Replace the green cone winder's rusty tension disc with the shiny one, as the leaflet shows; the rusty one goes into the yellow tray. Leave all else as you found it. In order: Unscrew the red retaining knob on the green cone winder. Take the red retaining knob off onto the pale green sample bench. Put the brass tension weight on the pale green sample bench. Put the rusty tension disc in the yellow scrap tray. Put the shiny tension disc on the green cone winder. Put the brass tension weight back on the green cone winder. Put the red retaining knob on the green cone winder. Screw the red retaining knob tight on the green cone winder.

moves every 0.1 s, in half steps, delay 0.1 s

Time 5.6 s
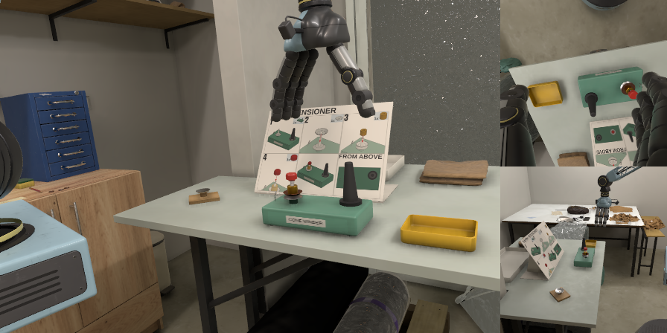C511 R539510421499600500431500572152t500408676i530590678m500590678r470590678e450393364

hold
R497504505500506500500t500503500i500497500m500497500r500497500
R496510516500514500500t500507500i500493500m500493500r500493500
R493514526500534500500t500510500i500490500m500490500r500490500
R491514529500558500500t500510499i500490499m500490499r500490499
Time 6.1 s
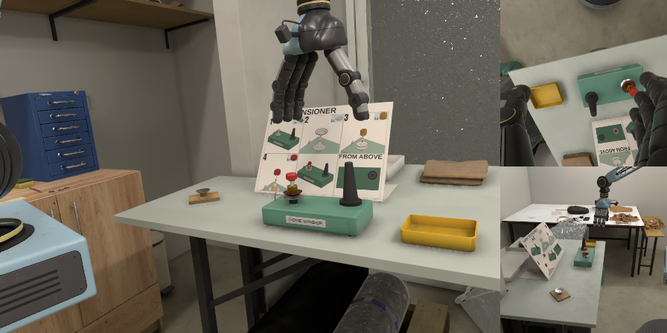C511 R538511423499600500437500578148t500413677i530584679m500585679r470585679e451394364

R490514526500570500500t500509499i500490499m500490499r500490499
R492514523500574500500t500507500i500490500m500490500r500490500
R493514521500576500500t500507500i500490500m500490500r500490500
R493512521500576500500t500507500i500489500m500489500r500489500
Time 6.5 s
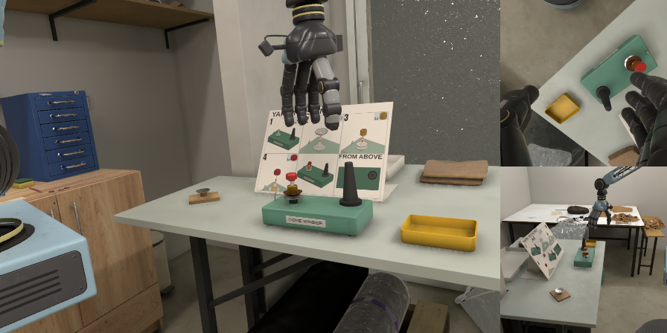C511 R536515429499600500493500600122t500424676i530570678m500570678r470570678e452394369

R493510521500576500500t500507500i500489500m500489500r500489500
R493510521501576498500t500508499i500489500m500489500r500489500
R493512521501576498500t500508499i500489500m500489500r500489500
R494512519500576500500t500509499i500488500m500488500r500488500
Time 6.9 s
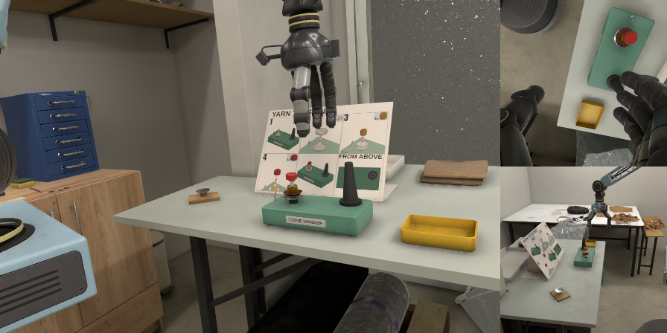C511 R535517434500600500549500587100t500433676i530556678m500556678r470556678e452395374

R494512519502576501500t500509500i500488500m500488500r500488500
R493510521502576501500t500510500i500488500m500488500r500488500
R491510520500576500500t500511500i500489500m500489500r500489500
R493512521500576500500t500510500i500489500m500489500r500489500
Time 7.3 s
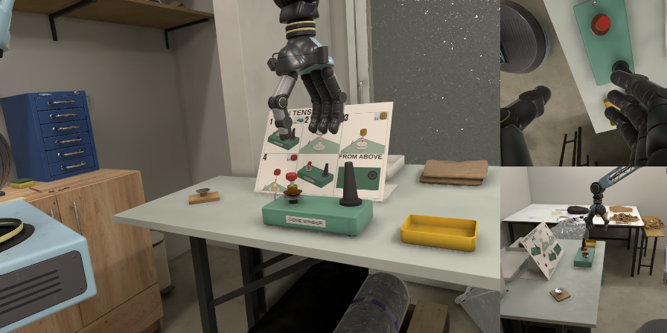C511 R533520438499600500589501545075t500443676i530542678m500542678r470542678e452396378

R493512521500576500500t500510500i500495500m500495500r500495500
R493510521501576498500t500511500i500495500m500495500r500495500
R493510521501576498500t500512500
R493510521500576500500t500512500i500497500m500497500r500497500
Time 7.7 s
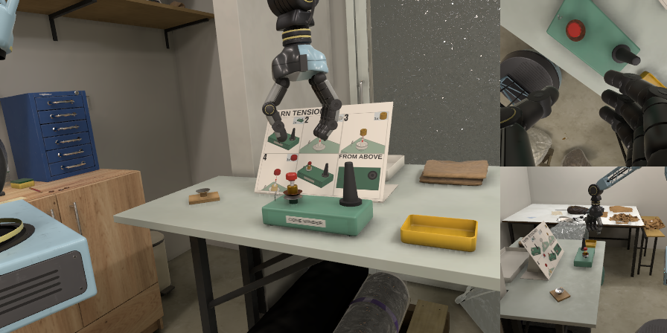C511 R532522443500600500600500496059t500454676i530536678m500536678r470536678e451396381

R493512521500576500500t500502500i500497500m500497500r500497500
R493512521500574500500t500508498i500494499m500494499r500494499
R493510521500574500500t500502500i500499500m500499500r500499500
R493510521501576498500t500502500i500499500m500499500r500499500
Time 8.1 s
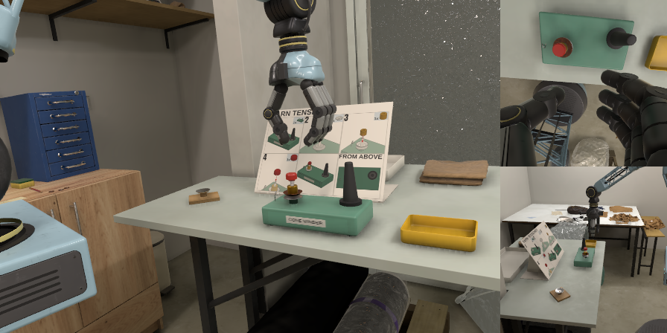C511 R530525448499600500577500436044t500463675i530531678m500531678r470531678e450398388

R493510521501578498500t500501501i500503501m500503501r500503501
R493510521500576500500i500502500m500502500r500502500
R495510522500576500500e498506520
R493512521500576500500
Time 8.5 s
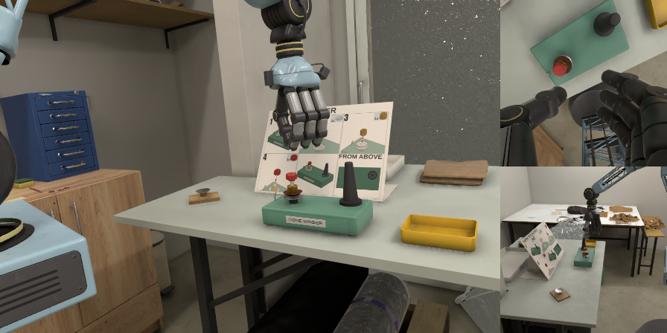C511 R529527453500600500529500404046t500464676i530533678m500533678r470533678e449399393

R493510521502576501500
R492510523503576499500
R492512527501570498500
R490516531500560500500
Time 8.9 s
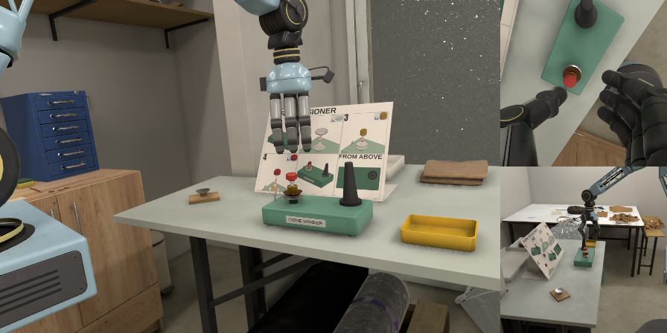C511 R527529458500600500473500404046t500464676i530533678m500533678r470533678e447401399

R489516533500540500500
R491512529500516500500
R493506517
R498504508500500500500
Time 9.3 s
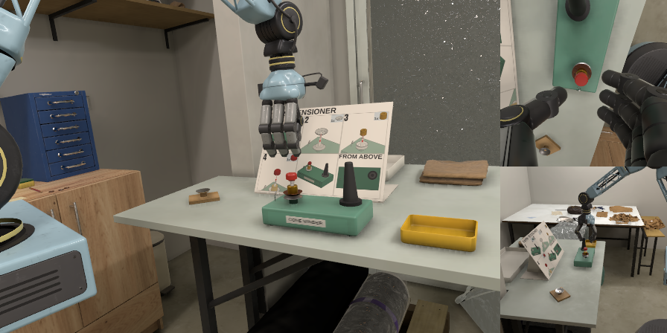C511 R525532463500600500456500410046t500464676i530533678m500533678r470533678e447402403

hold
hold
R500502500
R500520500t500504500i500497500m500497500r500497500
R502540501t500505500i500495500m500495500r500495500
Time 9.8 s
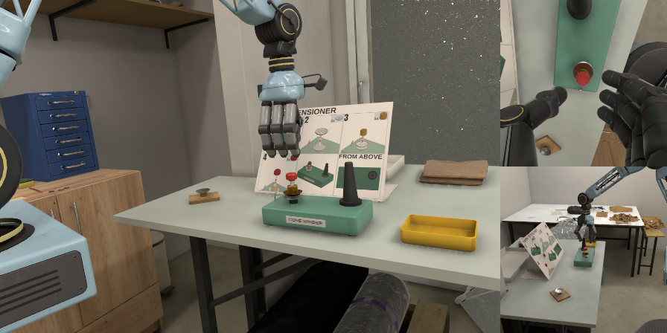C511 R525532464500600500456500410046t500464676i530533678m500533678r470533678e447403404

R503556504t500505500
R503560504i500499500m500499500r500499500
R502552501t500507498i500497499m500497499r500497499
R500540500t500501500i500499500m500499500r500499500
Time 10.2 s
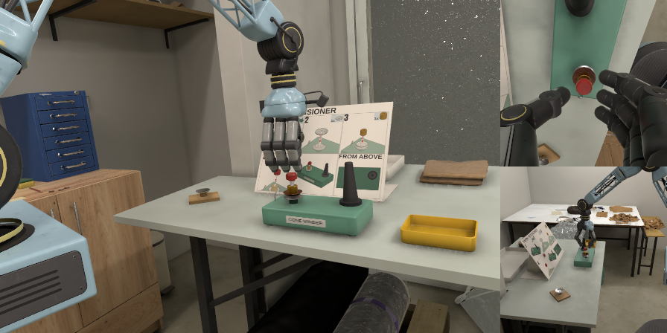C511 R526545465500600500456500410037t500469676i530529678m500529678r470529678e451407410

R498522499t500504499i500498500m500498500r500498500
Rt500498501i500500501m500500501r500500501
hold
hold
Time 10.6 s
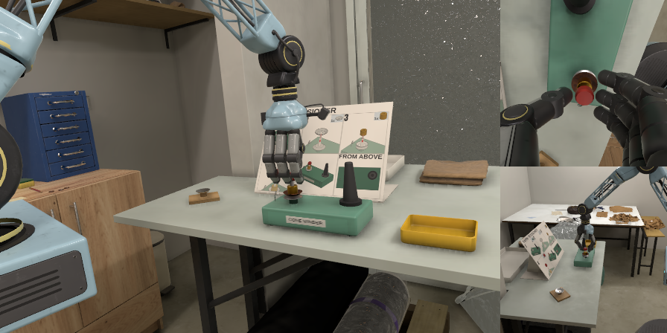C511 R526549465500600500456500410032t500472675i530528678m500528678r470528678e452408411

Rt500501500i500498500m500498500r500498500
Rt500505500i500495500m500495500r500495500
Rt500509500i500491500m500491500r500491500
Rt500511500i500489500m500489500r500489500
Rt500501499i500499499m500499499r500499499
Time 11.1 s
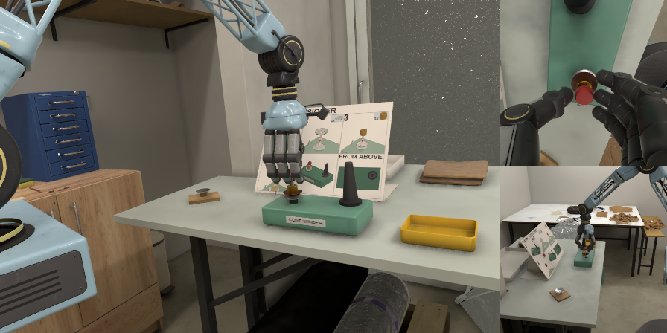C511 R526549464500600500456500410025t500476676i530522678m500524679r470522678e452408411

Rt500507496i500499498m500495497r500499498
Rt500515493i500496497m500491496r500496497
Rt500519492i500493497m500488496r500493497
Rt500517493
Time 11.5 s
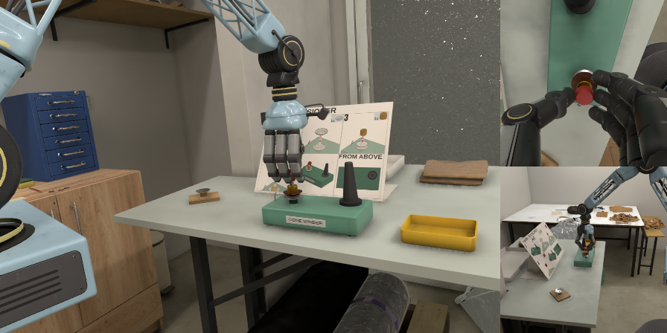C511 R526549465500600500456500410023t500478675i530519676m500524678r470519676e452408411

R499498497500496500500t500518493i500495499m500485496r500495499
R499498497500492500500m500484495
R499498497500484500500i500497500r500497500
R497498496500474500500m500483495
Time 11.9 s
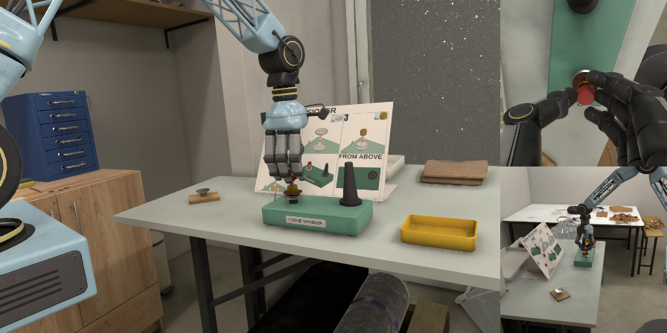C511 R526549465500600500458500409021t500480674i530512675m500525678r470512675e452408411

R497498496500460500500t500517493i500498500m500482495r500498500
R497498496500448500500
R497498496500430500500t500518493
R498500495500412500500i500499500m500481494r500499500e525496470
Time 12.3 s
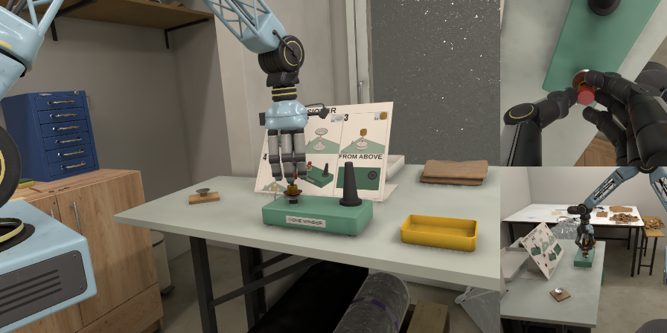C511 R525549465500600500492500400021t500480674i530509675m500525679r470509674e455408408

R500500496500406500500
R500498496500406500500i500499500m500480494
R500500496500404500500
R501500494500404500500
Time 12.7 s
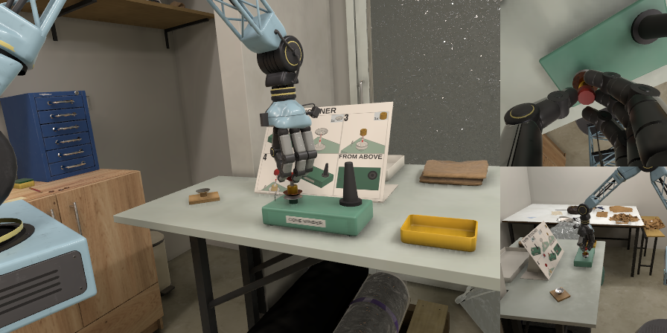C511 R525549465500600499550499414021t500481674i530509674m500525679r470509674e459407403

R503500495502406501500
R503500495502406501500
R504500497500406500500e529502468
R504500497500406500500
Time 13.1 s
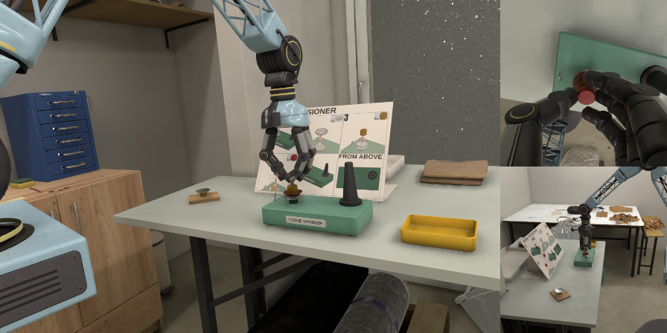C511 R524549464500600500595500468021t500481675i530508674m500525679r470509674e463407398

R504500497500406500500t500516494m500479493
R505500498500406500500
R505500498500406500500
R504500500500406500500
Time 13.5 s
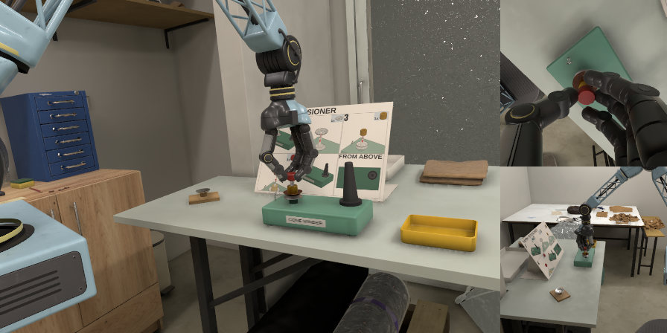C511 R525549464500600500593500537021t500481675i530508674m500525679r470509674e469408392

R504500500500406500500
R504500500499406502500
R502500501499406502500t500516494m500480493e537512470
R502500501500404500500t500515494i500501500
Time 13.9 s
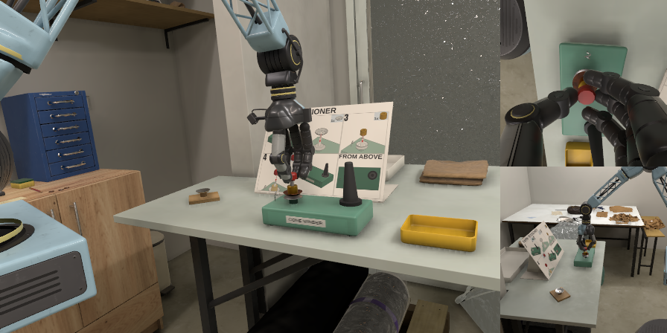C511 R525549463500600500539500592021t500481675i530508674m500525679r470509674e476410385

R502500501500404500500
R501502503500406500500t500514494
R501502503500408500500
R499500502500406500500
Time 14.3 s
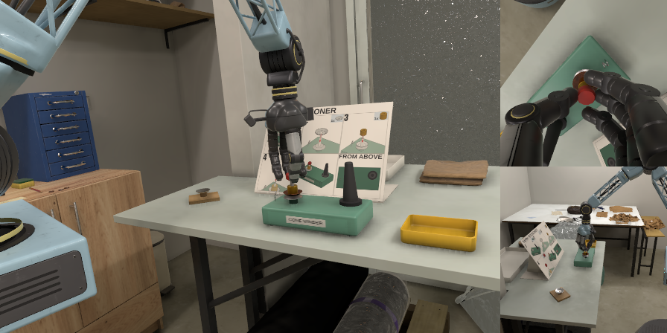C511 R526549463500600500477500597021t500481675i530509674m500525679r470509674e481412381

R498502504500406500500e539522471
R499502502498406499500
R499500502498416499500
R497500501499430502500
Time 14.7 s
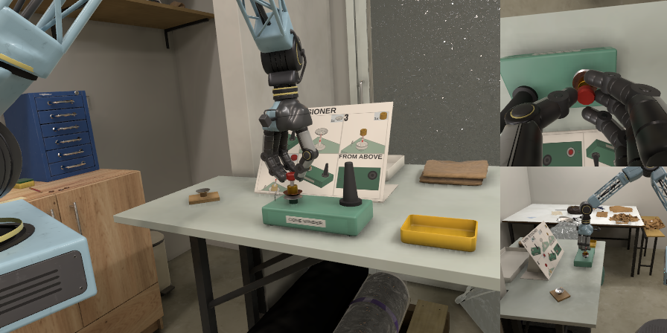C511 R526549464500600500419500559021t500480675i530509674m500525679r470509674e488416374

R497502501499456502500
Rt500516494i500499500
hold
R496502498500500500500
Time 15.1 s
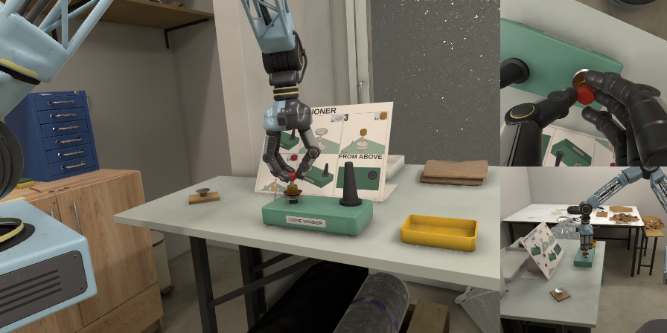C511 R526548464500600500404500528021t500480675i530509674m500525679r470509674e492418372

hold
R500500500
hold
hold
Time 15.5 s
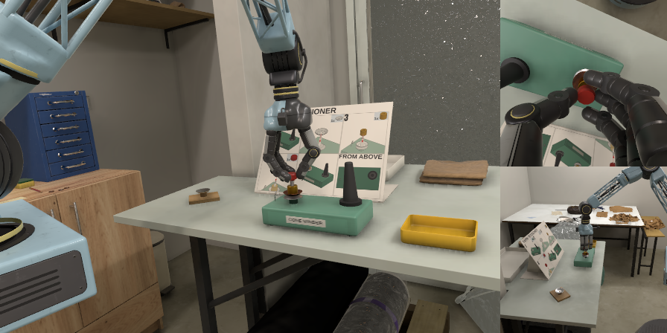C511 R526548464500600500404500528021t500481675i530508674m500525679r470509674e492419372

hold
R500500500
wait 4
R498500499t500508497m500488497
R496502498500502500500t500501500m500499500
R496502498500504500500t500499500i500501500m500501500r500501500
R496502498500504500500
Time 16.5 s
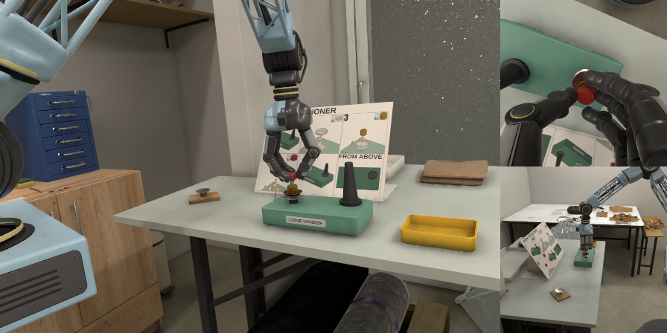C511 R526548464500600500404500529023t500479676i530508674m500526679r470509674e492418372

R496502498500508500500t500500499i500502500r500502500
R498500499500512500500t500500499i500502500m500501499r500502500
R497500501500520500500t500497499i500505500m500505499r500505500
R497500501500532500500t500492500i500514502m500507499r500513502
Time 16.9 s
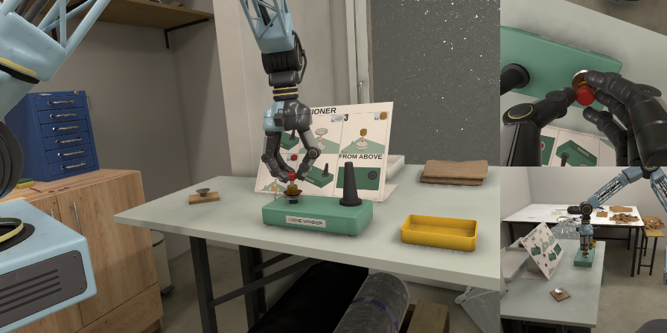C511 R526549464500600500407500536026t500477675i530510674m500527679r470511674e491418372

R497498501500558500500t500490500i500515503m500505500r500515503
R499498502500584500500i500513503m500501500r500512503
R499498502500594500500t500497501m500498500r500507502
R500498500500596500500m500497500r500504501
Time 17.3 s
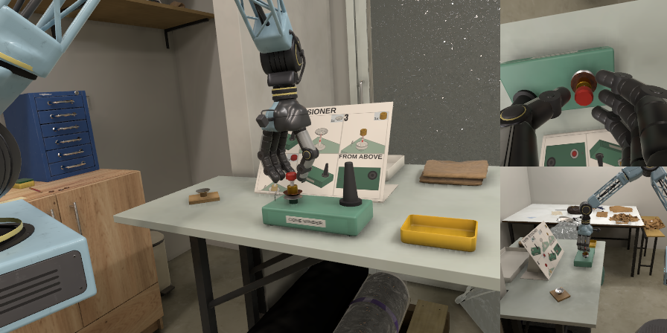C511 R525549464500600500436500577040t500468675i530526677m500532678r470525677e487415377

R498500499500596500500t500501500i500502500
R500500500500596500500t500501500m500498500e471486523
R500500500500594500500i500501500
R501498498500592500500
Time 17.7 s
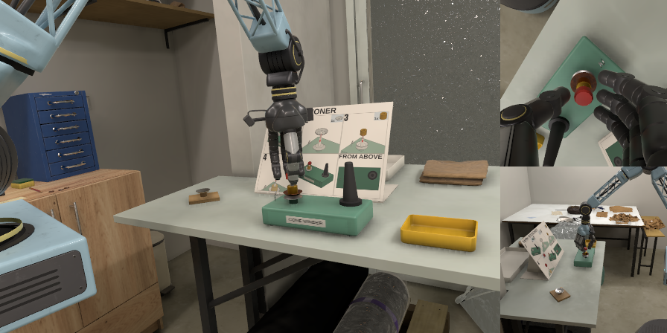C511 R525549464500600500503500600037t500469676i530528678m500529678r470528678e479411383

R498498499500592500500
R497500501500592500500
R500500500500592500500
R500498500500592500500
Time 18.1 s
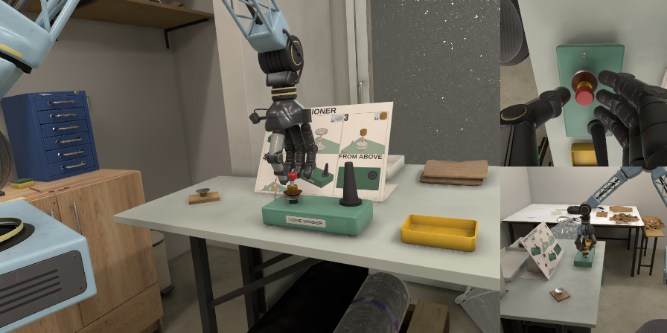C511 R525549464500600500573500568036t500469676i530528678m500529678r470528678e472408390

R500498500500592500500
R500500500500590500500e481496519
R499500502501590498500
R500500500501592498500
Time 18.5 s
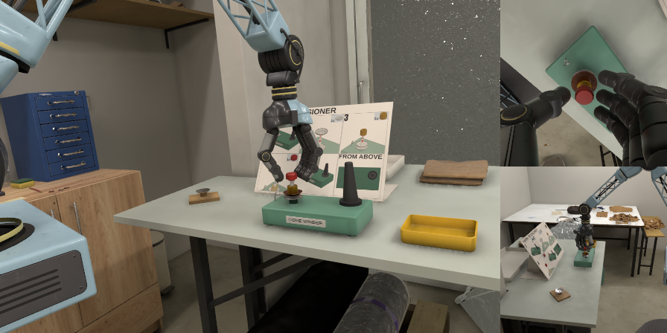C511 R525549464500600500599500513036t500469676i530528678m500529678r470528678e468408394

R499500502500592500500
R500500500500592500500
R500500500500590500500
R500498500500590500500
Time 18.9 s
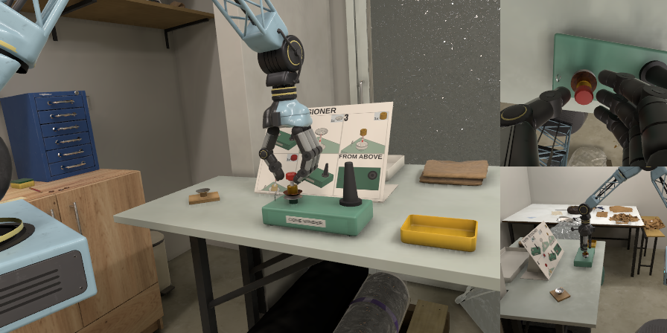C511 R525549464500600500579500439036t500469676i530528678m500529678r470528678e461407401

R502498501500592500500
R502500501500592500500e481500519
R500500500500592500500
R500500500500592500500
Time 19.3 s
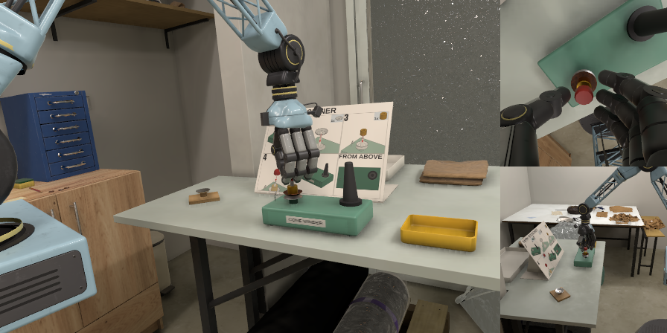C511 R525549464500600500530500404036t500469676i530528678m500529678r470528678e458407404

R500500500500590500500
R500500500500588500500
R501500498500580500500
R500500500500568500500
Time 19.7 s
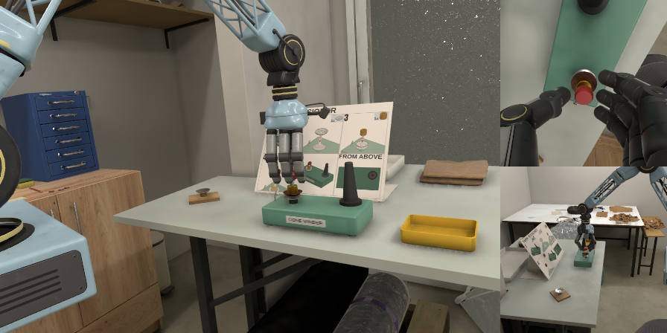C511 R526549464500600500463500407036t500469676i530528678m500529678r470528678e453408410

R500500500500540500500
R500500500498514499500
hold
hold
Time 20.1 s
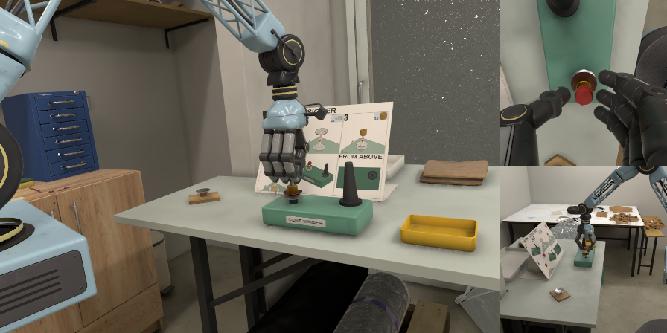C511 R526549464500600500440500420036t500469676i530528678m500529678r470528678e450408412

R500500500500498500500t500501500i500499500m500498500r500499500
R501500498500496500500t500505500i500496500m500495500r500495500
R500500500500492500500t500508500i500492500m500495500
R500500500500488500500t500505500i500496500m500495500r500495500
